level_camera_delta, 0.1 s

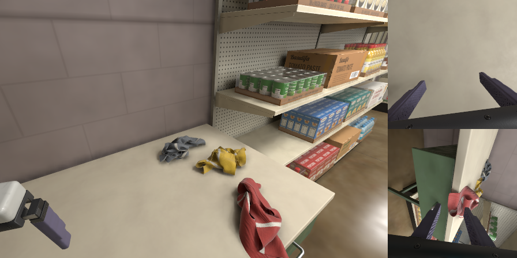R 219 519 197, -14 36 92, -22 -92 32, 55. L -308 343 200, -7 97 25, 96 0 27, 128. Base. Head 0 27. Camera 1355, 0 45 89, 100 0 0

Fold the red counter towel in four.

R499502501503501501500 B500500500
